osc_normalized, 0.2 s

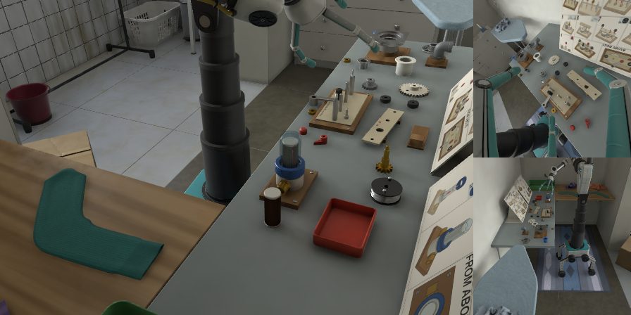R 384 -179 1043, 35 69 -64, 18 -72 -67, 151, tips 0 -82 200, 71 41 200, -71 41 200. Base. Camera 543 -1125 1377, -34 76 -56, 92 38 -5

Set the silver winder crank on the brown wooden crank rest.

[-0.056, 0.070, -0.069, -0.107, 0.115, -0.056, -0.50, 0.000, 0.047, 0.000, -0.045, -0.022, 0.000, 0.045, -0.022, 0.000, 0.000, 0.000, 0.000]
